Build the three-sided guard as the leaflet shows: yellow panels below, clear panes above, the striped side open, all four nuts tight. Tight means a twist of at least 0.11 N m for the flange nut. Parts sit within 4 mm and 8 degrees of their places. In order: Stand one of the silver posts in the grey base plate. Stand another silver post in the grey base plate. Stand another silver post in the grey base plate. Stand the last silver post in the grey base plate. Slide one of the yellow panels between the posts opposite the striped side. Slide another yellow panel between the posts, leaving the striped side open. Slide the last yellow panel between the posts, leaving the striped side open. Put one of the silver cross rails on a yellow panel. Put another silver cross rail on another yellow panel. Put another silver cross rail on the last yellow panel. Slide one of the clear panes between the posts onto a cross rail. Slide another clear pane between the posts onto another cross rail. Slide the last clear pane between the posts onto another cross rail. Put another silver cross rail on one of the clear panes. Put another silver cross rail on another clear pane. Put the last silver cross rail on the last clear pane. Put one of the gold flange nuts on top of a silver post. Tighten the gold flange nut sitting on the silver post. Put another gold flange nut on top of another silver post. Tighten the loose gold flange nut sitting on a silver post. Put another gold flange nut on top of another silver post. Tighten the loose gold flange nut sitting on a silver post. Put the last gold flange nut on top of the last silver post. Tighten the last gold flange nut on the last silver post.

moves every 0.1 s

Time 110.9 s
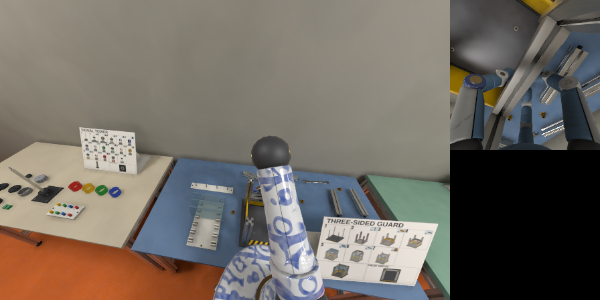C542 R557687362499600495516505599027t500472646i515512644m486512644e528563320

hold
R500501499
Rt500510497i497495498m503494498
Rt500503499i499498499m501498499
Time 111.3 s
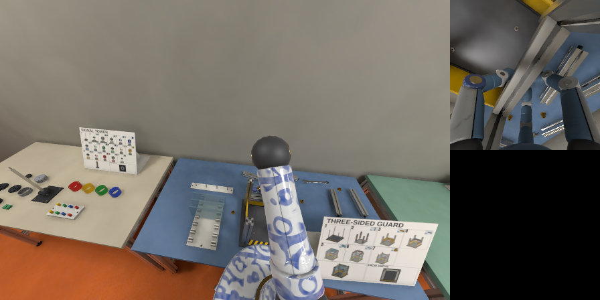C542 R557687362500600495516505599027t500472647i515512644m486512644e528563320

R500500500t500499500i501500500m499500500
Rt500499500i501501500m498501500
Rt500498500i502501500m498501500
Rt500498500i503501500m497501500
R500498500t500494500i508504501m492504501
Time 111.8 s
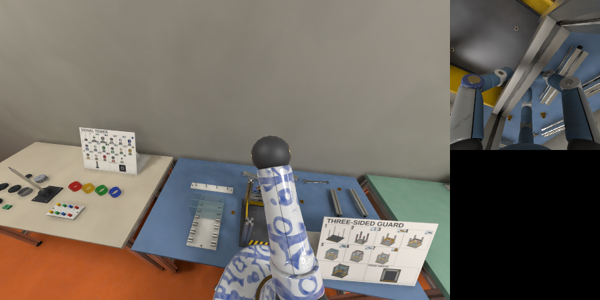C542 R557687362499600495516505599032t500469647i517513644m484513644e528563320

R500488500t500493500i511505502m488505502
R500474501t500499500i507502502m492502502
R500458504501499500500t500496499i509503501m490503501
R501450512501497500500t500495500i509504501m490503501e495481481
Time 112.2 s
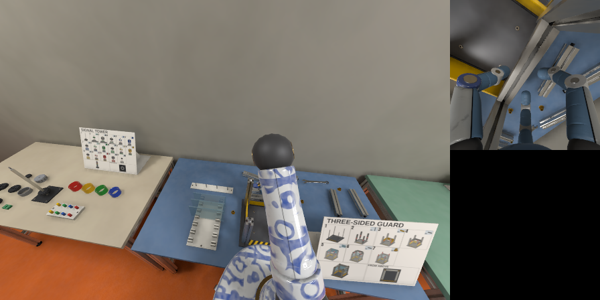C542 R557677363499600496515504599049t500465647i527516646m474517646e527557315

R503463531501495500500t500495500
R504486548501494499500
R505517550501493499500m498501500
R504540543502492500500
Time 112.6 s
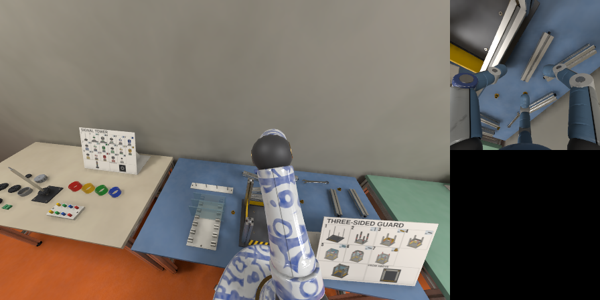C542 R559670379501600497506503600063t500460647i534520647m466520647e528563320

R503553529503494500500i501500500
R501556517503495500500
R500546507
R500533502502498500500
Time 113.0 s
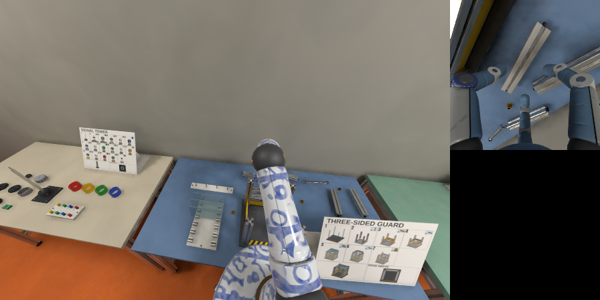C542 R559691388501600499499501600064t500460647i535520647m465520647e531578330

R500518500
hold
hold
hold
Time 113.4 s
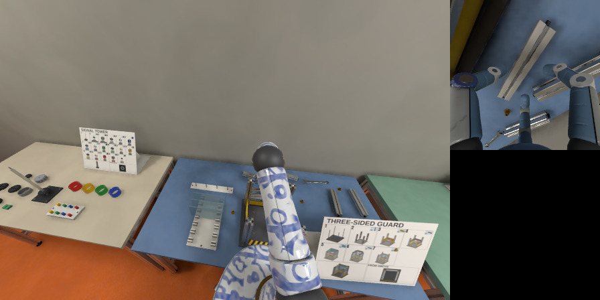C542 R559696388501600501498499600064t500460647i535520647m465520647e532581331

hold
R500506500e498505502
R501513500t500503500i498498500m503499500e498510504
R501518500t500508500i493496500m507496500
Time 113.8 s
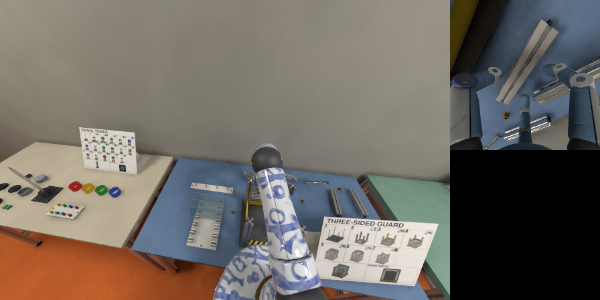C542 R560699388501600500498500600061t500461647i534519647m466519647e531583332

R500519500t500512500i489494500m511494500
R500517500t500512500i489494500m510494500
R500514500t500509500i489494500m511494500
R500508500t500501500i492495500
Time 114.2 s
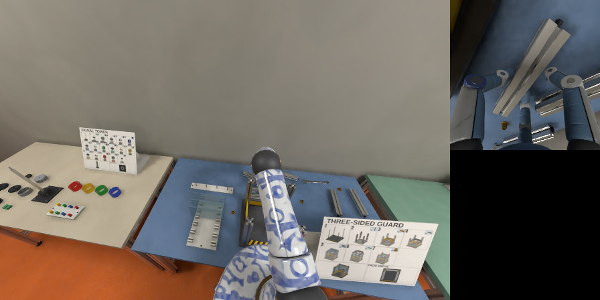C542 R559706388501600500498500600037t500472647i522514647m478514647e532588334

Rt500504498i497498498m504497498
Rt500509496i493495495m507494495
Rt500512495i490493493m510493493
Ri491493495m509493495
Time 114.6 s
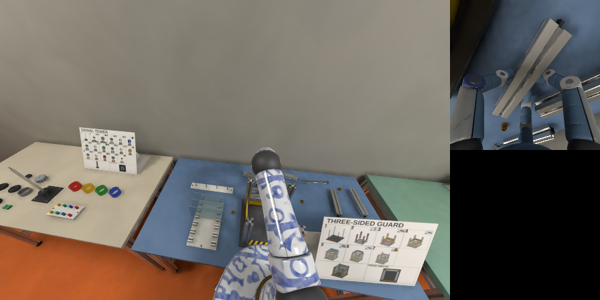C542 R559706388501600501498499600030t500472646i516513644m484513644e532588334

Rt500512496i492493496m508492496
hold
R500499500i494493497m506493497
R500493500
R500486500
R500482500
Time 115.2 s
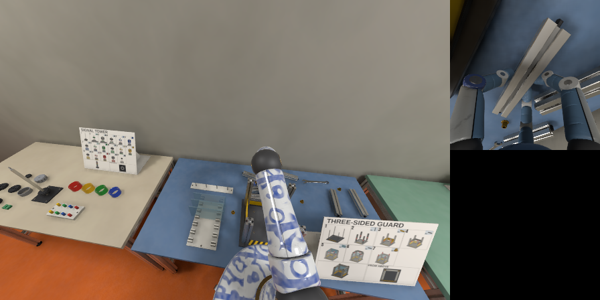C542 R559704388501600501498499600027t500473646i514512643m485512644e532586333

R500482500
R500488500
R500494500
hold
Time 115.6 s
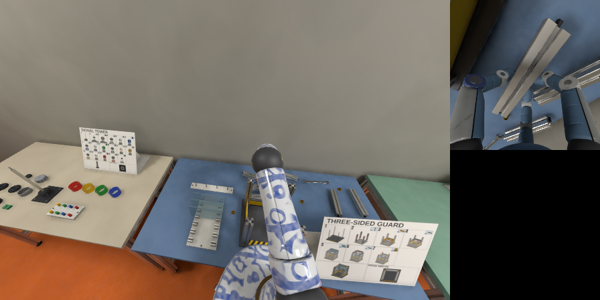C542 R559699388501600501498499600027t500473646i514512644m486512644e532583332

hold
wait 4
R500486499500499500500
R500472499
R500459499500498500500
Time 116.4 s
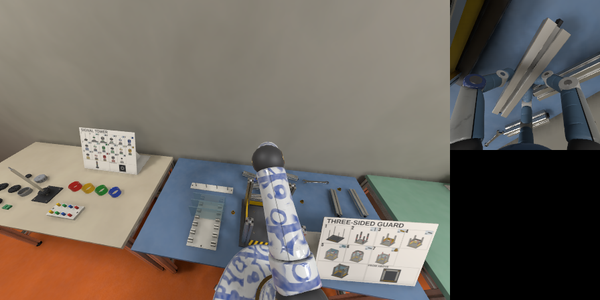C542 R559693388501600501497499600027t500473646i514512644m486512644e531579330

R500452500499497500500
R500447500499496500500e496474485
R500445500499497501500e496475484
R499446499499497501500
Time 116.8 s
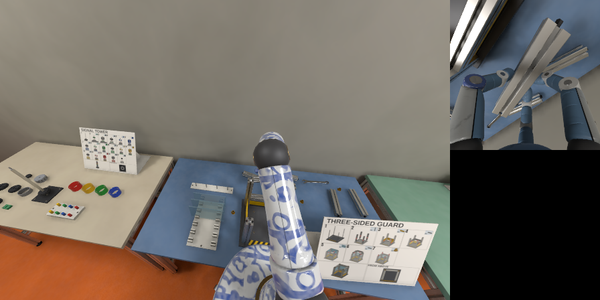C542 R559672388500600501493499600027t500473646i514512643m486512644e530568324

R499446499499496500500
R498446496499494500500
R495447493499491500500
R491451487499488501500
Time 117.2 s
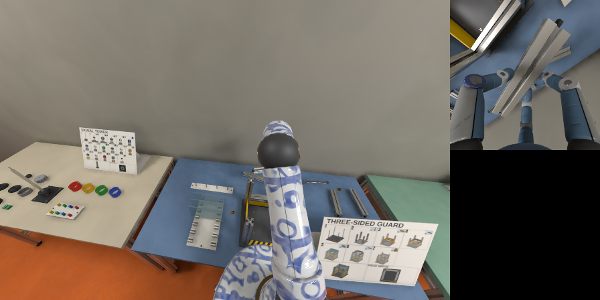C542 R558650386500600500484500599027t500473646i514512643m486512644e530557315

R488457482499485501500t500512496i496492497m504492497
R486467479498483501500
R485477479498482500500
R484485478498481500500
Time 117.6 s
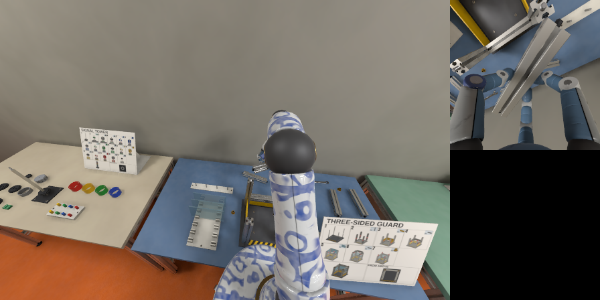C542 R553636378499600499461501592027t500472647i514512643m486512644e530548305

R485490477498481501500
R485494477498481501500
R485497479498482500500
R484498479498482500500e496492483
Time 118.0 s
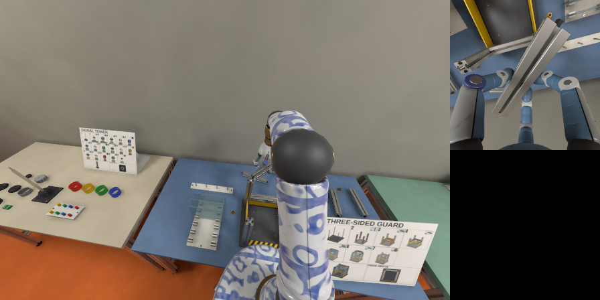C542 R546633369499600496437502578027t500472647i514512643m486512644e530542296

R485500478498482500500
R486502478498482500500
R485502478498482500500
R484503477499481500500
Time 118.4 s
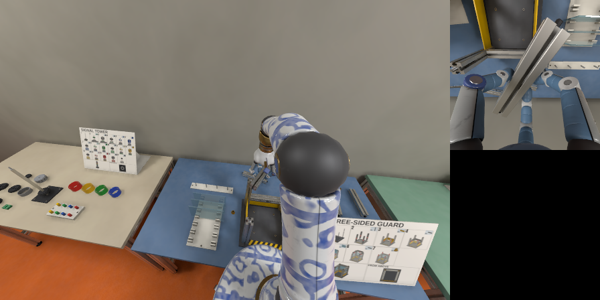C542 R540634359501600494419504558027t500472647i514512643m486512644e530538289

R484503477499482500500
R484503476498482500500
R483503474498482500500
R481505472498482500500
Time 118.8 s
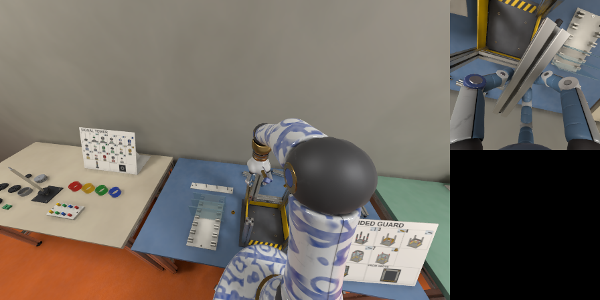C542 R533635349502600493406504534027t500472647i514512643m486512644e531535281

R481507472499483500500m503492498
R485510478499487499500
R490512486499492500500i496493497m505493497
R495509493
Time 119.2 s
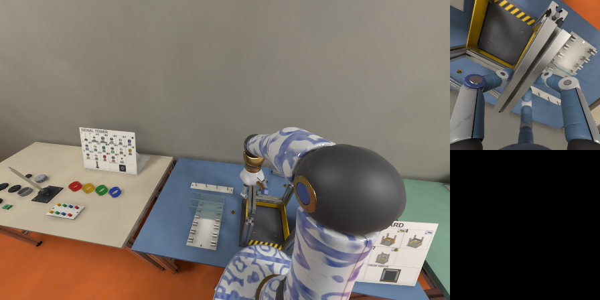C542 R526640340504600493401505515027t500472647i514512643m486512644e532533276

R499503497499499500500
hold
R500499500
hold
hold
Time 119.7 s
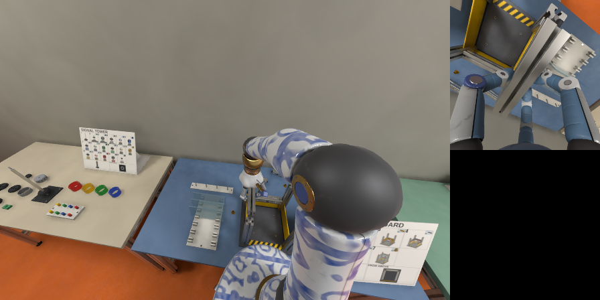C542 R526641339504600492401505514027t500472647i514512643m486512644e532533277

R500501501501500500500
R499503501
R499504501501500500500
R500504500
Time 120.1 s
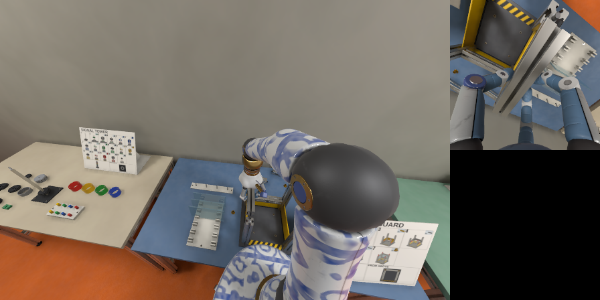C542 R526642340504600493401505514027t500472647i514512643m486512644e531534277

R501505500
R501507500
R500507500
R500505501
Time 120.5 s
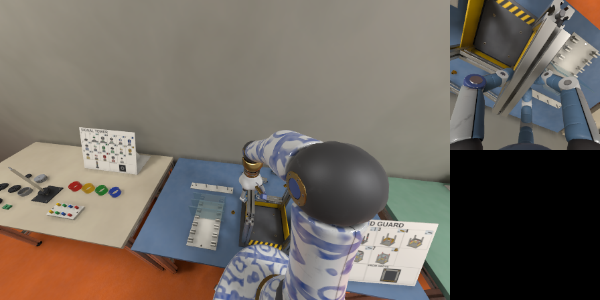C542 R526646339504600493401505514027t500472647i514512643m486512644e531534279

R500502502
R500502502
R500503500502500499500
R500505499504500499500
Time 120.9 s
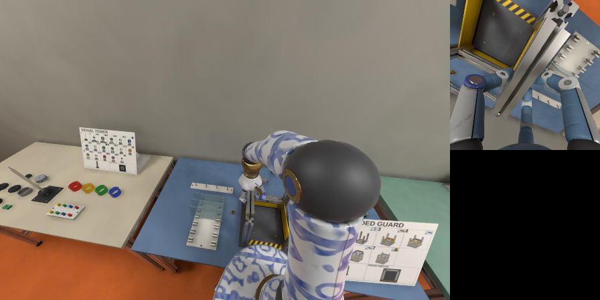C542 R526647340505600494401505514027t500472647i514512644m486512644e530535280

R500507498505500499500
R500509498504500500500
R500505499503500500500
R500501499
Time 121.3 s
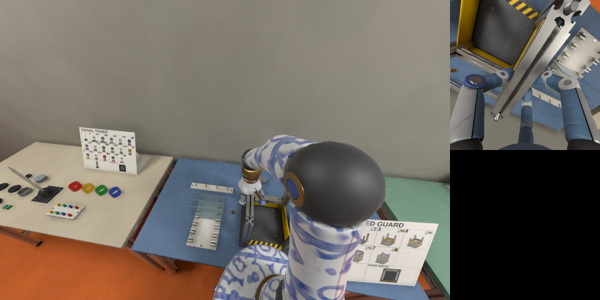C542 R526651340505600500401505515026t500472647i514512643m486512644e530534278

hold
hold
R500509500
R500520501499500500500
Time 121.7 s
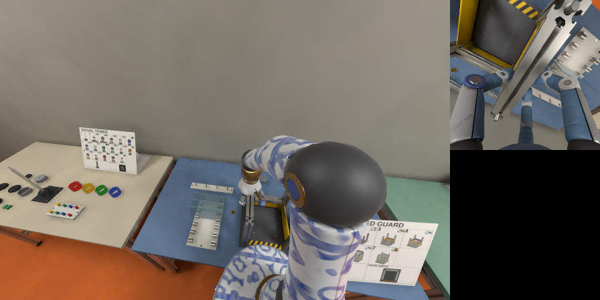C542 R526652340505600501401505515026t500472647i514512643m486512644e530535279

R500528501
R500532501
R500534500500500500500e486513525
R500534499
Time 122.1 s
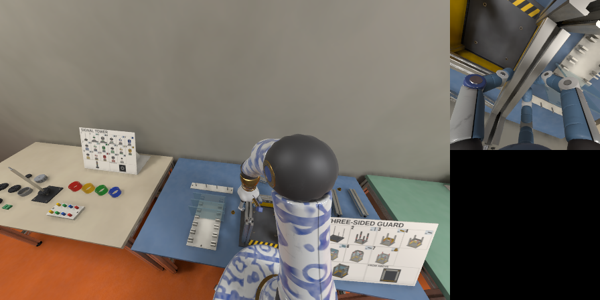C542 R526666340505600499401505515026t500472647i514512643m486512644e525539290

R500535499
R500534500
R500528500
R500522500
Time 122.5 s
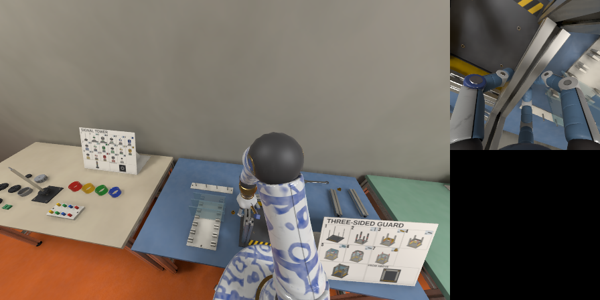C542 R526681340505600499401506515026t500472647i514512643m486512644e521547300

R500515499
R500511500
R500509500m503493497
R500507500
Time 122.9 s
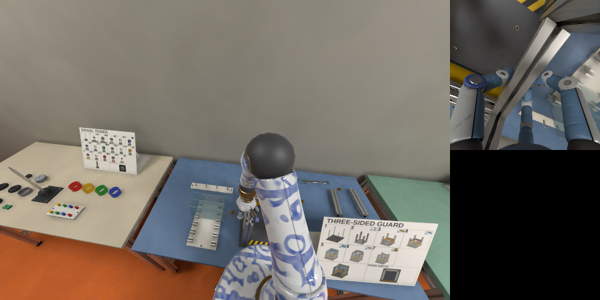C542 R526687340505600499401505515026t500472647i514512643m486512644e521550305

hold
R500501499
hold
hold
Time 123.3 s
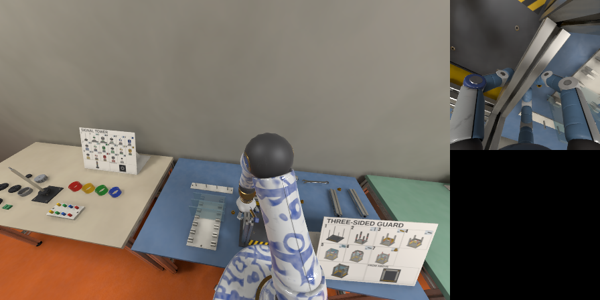C542 R526687340505600500401505515026t500472647i514512643m486512643e521551306

Rt500506498i498497499m502496499
R500500500t500501500i500500501m501500500
Rt500499500i501500500m499500500
Rt500498500i502501500m498501500
Rt500498500i503501500m497501500
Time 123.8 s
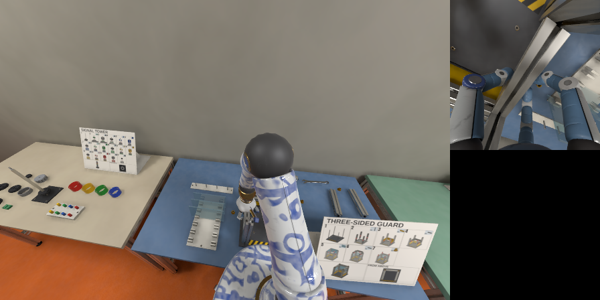C542 R526687340505600500401505515029t500470647i514513643m486513644e521551306

R500498500t500498500m497501500
R500487500t500492500i511504502m489504502
R500473499500501500500t500498500i507502502m492502502
R501456499500505500500t500495500i512504502m488504502
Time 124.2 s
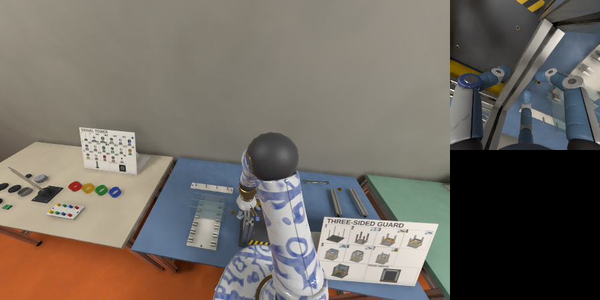C542 R526682340505600500401505515043t500465647i522515645m478516645e521547301

R500444500500509500500t500494499i512505501m488505501
R500436501500512501500t500494500m490504501
R501434503500515501500t500497500i507503501
R505435511499519501500
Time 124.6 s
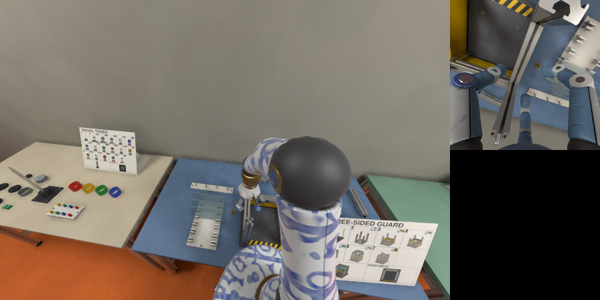C542 R526656340504600500405504532062t500459647i533520646m467520646e528536283

R508440521500522501500
R513457537500525502500m499500500e499502505
R518475552500528502500
R520497561501530502500
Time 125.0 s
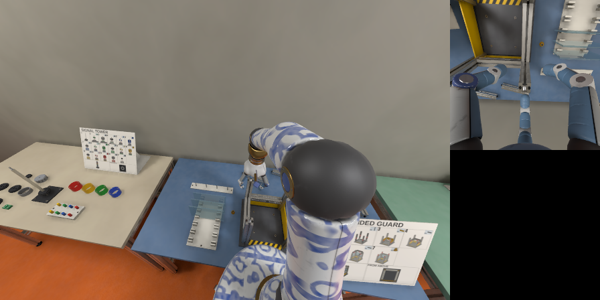C542 R531637355501600499422501563064t500460647i535520647m466520646e529536283

R522514562502531502500
R522524559503532501500
R521529559504534501500
R520532557504534501500
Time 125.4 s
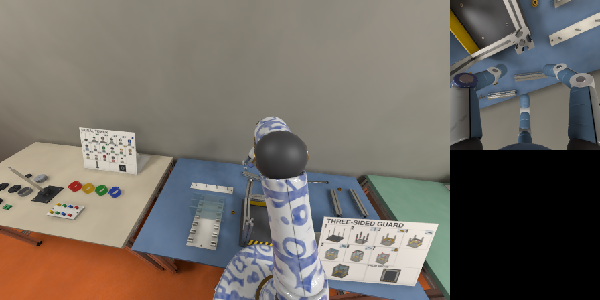C542 R540645380500600502459498591064t500460647i535520647m465520646e525549305

R520535555504533501500e498545547
R518540552504532500500e499549543
R516546548505531500500e503552539
R514553541505529500500
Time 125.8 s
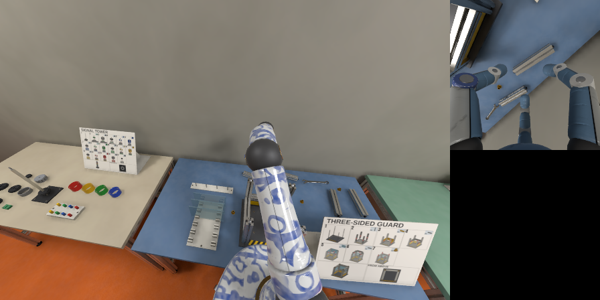C542 R548662401501600505505495600064t500460647i535520647m465520646e525570325

R512558533504526500500
R509561524504521499500
R506559516503517499500
R503547508503511500500
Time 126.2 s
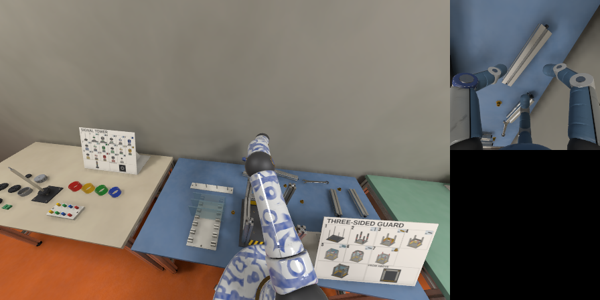C542 R551686412505600508536491593064t500460647i535520647m465520646e528592335

R502533504502507500500
R501517501
R500506500501501500500
R499501500
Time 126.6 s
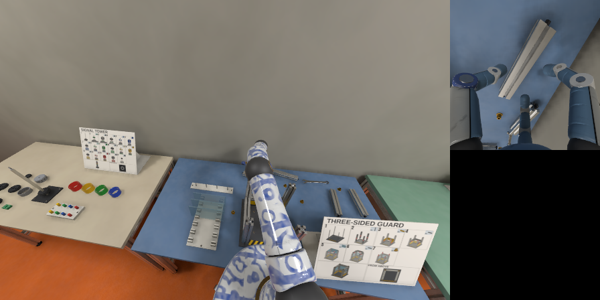C542 R552695413505599509542490590064t500460647i535520647m465520646e528598336

hold
hold
hold
R501506501
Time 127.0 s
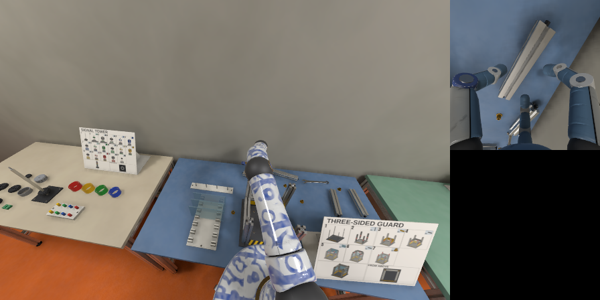C542 R552695413505599509542489590064t500460647i535520647m465520646e528598336

R501513501t500503500i497498500m502499500
R501518502t500509500i492495500m507496500
R501519501t500512500i489494500m510494500
R501517501t500512500i489494500m510494500
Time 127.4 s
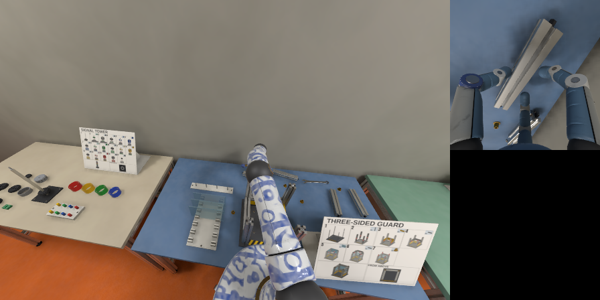C542 R552703414505599509542490590046t500469647i527516647m472516646e529604337

R501513501t500513500i489494500m510494500
R501507501t500499499i490494499m510494500
Rt500503498i497497498m502498499
Rt500506497i495495496m505496497
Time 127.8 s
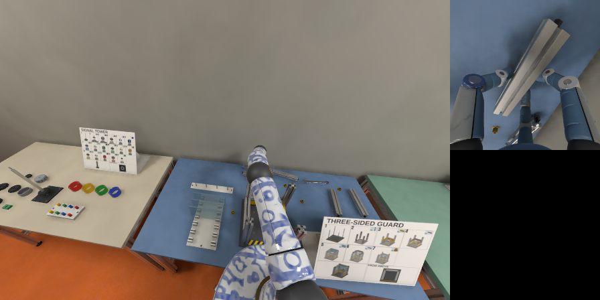C542 R552705414505599509542490590034t500471646i519513647m479513647e530606338

hold
hold
Rt500507498i497496498
hold
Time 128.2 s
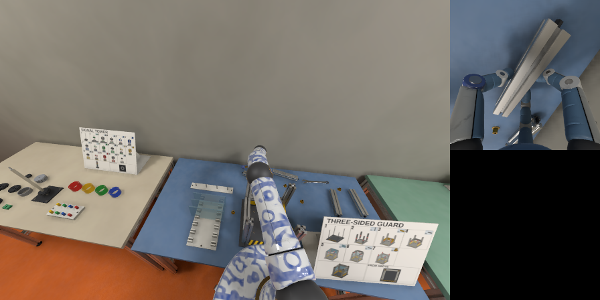C542 R552705414505599509542490590033t500472646i519513645m480513646e530606338

R500499501
R500493501
R501487501
R500482500
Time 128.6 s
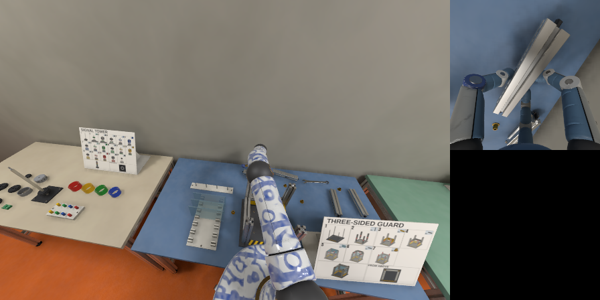C542 R552702414505599509542489590032t500472646i518513645m481513645e530604337

R500482499t500508498i496496498m503496498
R500487500t500509497i495495497m504495497e496493498
Rt500510497i494494497m506495497
Ri493494497m506494497
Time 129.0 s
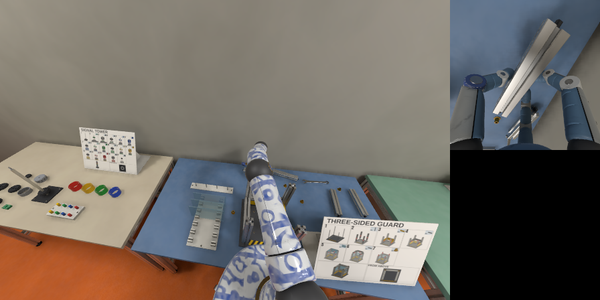C542 R552698414505599509542489590031t500473647i518513645m482513645e529601337

Rt500511496i492493496m507494496
R500496499500499500500
R500486499500497500500
R500472500500495500500
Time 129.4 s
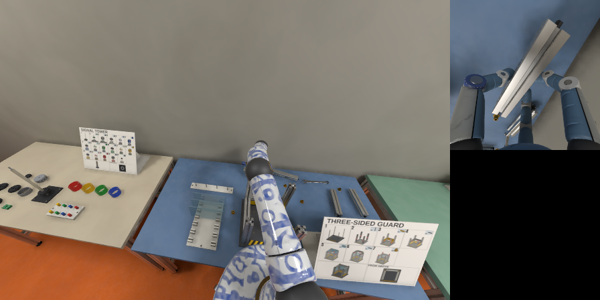C542 R552694414505599510539489591029t500473647i516513644m483513644e529600336

R500459499499492500500
R500450498498488500500
R501446495498485500500
R503446490498482500500
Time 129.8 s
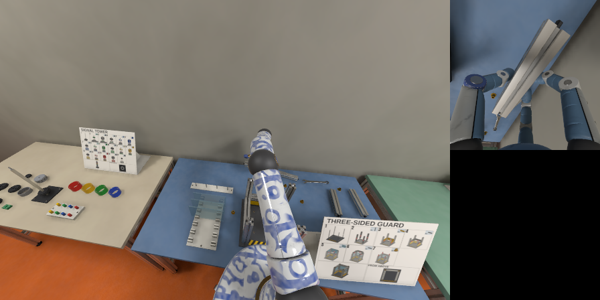C542 R553674413503600509522491597029t500473647i515513644m484513644e529587333

R505448484498479499500e499463485
R507450477497476499500
R508455470497473499500
R511460464497471499500
